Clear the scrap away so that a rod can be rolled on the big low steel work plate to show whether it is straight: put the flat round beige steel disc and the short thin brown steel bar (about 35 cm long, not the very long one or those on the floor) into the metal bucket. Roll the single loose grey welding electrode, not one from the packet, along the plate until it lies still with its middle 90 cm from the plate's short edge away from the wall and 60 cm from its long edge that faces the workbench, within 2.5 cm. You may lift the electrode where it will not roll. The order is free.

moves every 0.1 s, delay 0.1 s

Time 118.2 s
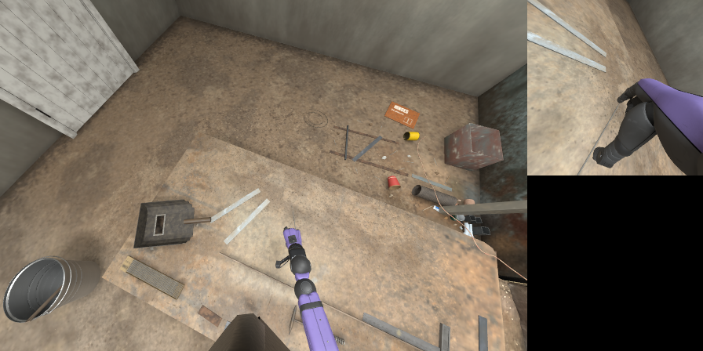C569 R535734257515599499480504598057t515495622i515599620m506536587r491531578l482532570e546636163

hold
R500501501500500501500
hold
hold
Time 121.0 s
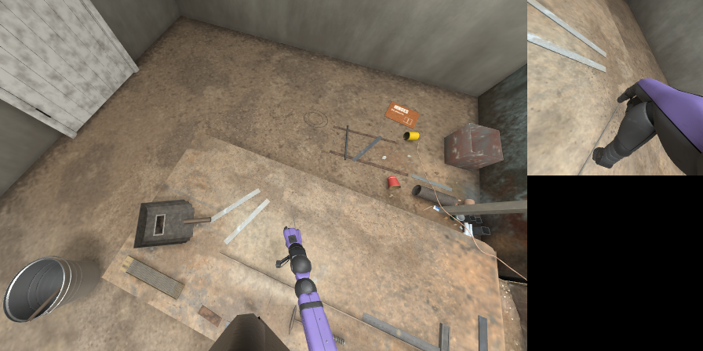C569 R535734257514599499480504598058t515495622i515599620m506536587r491531578l482532570e544636163

hold
hold
hold
hold
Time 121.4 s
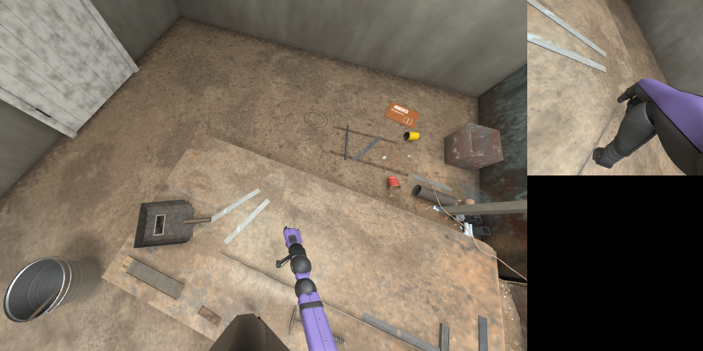C569 R535734257514599499480504598058t515495622i515599620m506536587r491531578l482532570e544636163

hold
hold
hold
hold
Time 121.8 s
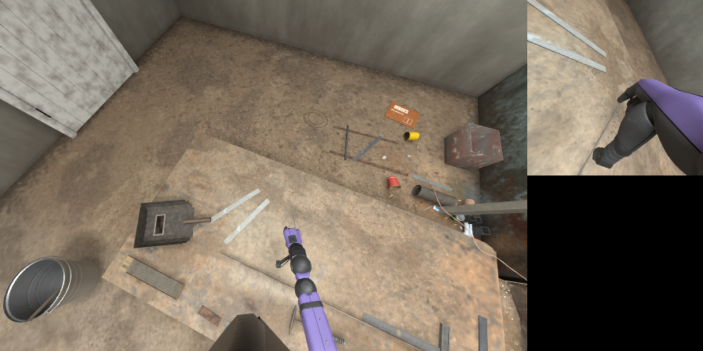C569 R535734257514599499480504598058t515495622i515599620m506536587r491531578l482532570e544636163

hold
hold
hold
hold
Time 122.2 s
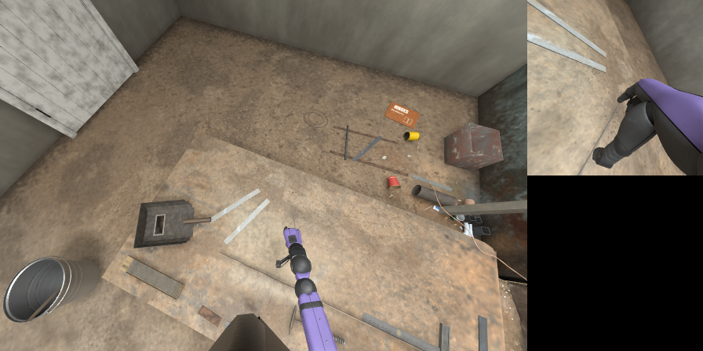C569 R535734257514599499480504598058t515495622i515599620m506536587r491531578l482532570e544636163

hold
hold
hold
hold
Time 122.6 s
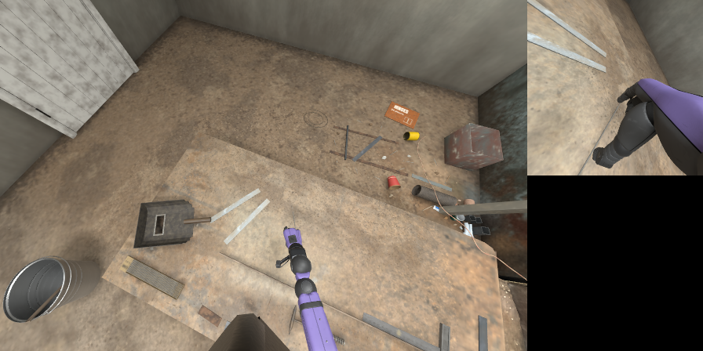C569 R535734257514599499480504598058t515495622i515599620m506536587r491531578l482532570e544636163

hold
hold
hold
hold
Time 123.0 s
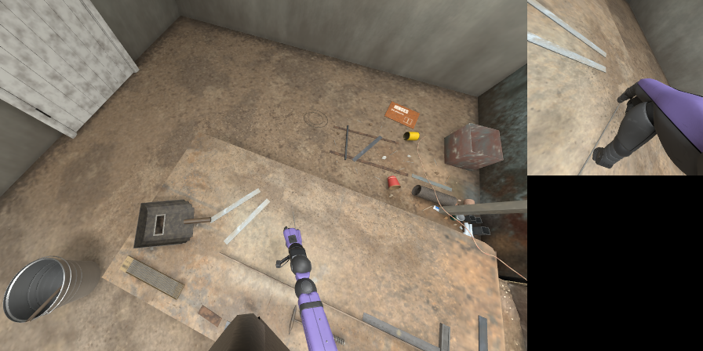C569 R535734257514599499480504598058t515495622i515599620m506536587r491531578l482532570e544636163

hold
hold
hold
hold
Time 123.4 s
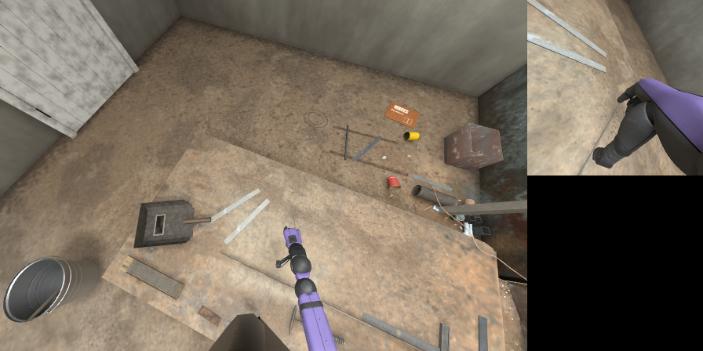C569 R535734257514599499480504598058t515495622i515599620m506536587r491531578l482532570e544636163

hold
hold
hold
hold
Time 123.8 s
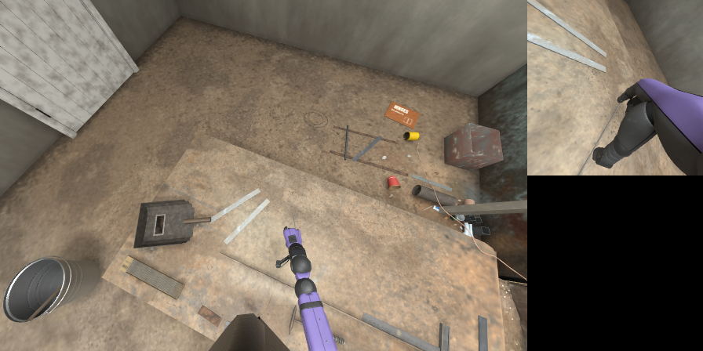C569 R535734257514599499480504598058t515495622i515599620m506536587r491531578l482532570e544636163

hold
hold
hold
hold
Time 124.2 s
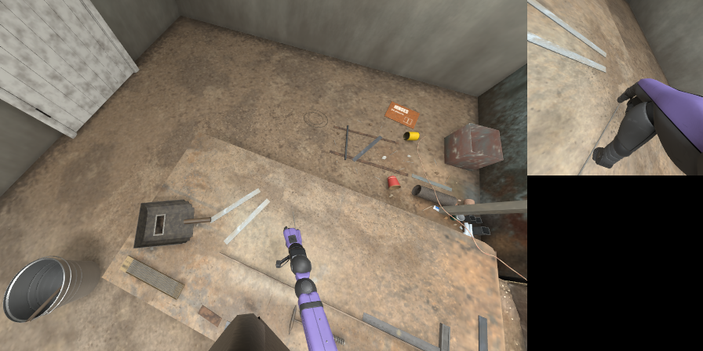C569 R535734257514599499480504598058t515495622i515599620m506536587r491531578l482532570e544636163

hold
hold
hold
hold
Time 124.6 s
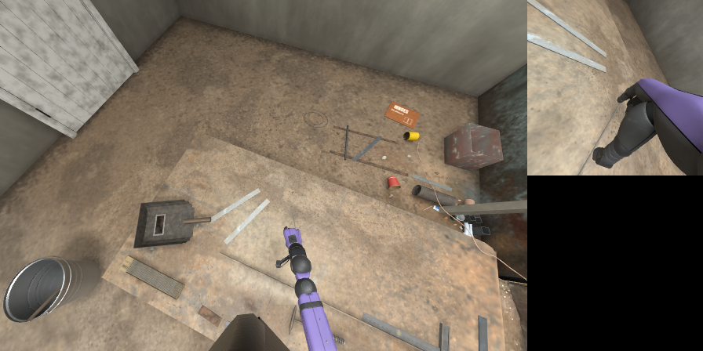C569 R535734257514599499480504598058t515495622i515599620m506536587r491531578l482532570e544636163

hold
hold
hold
hold
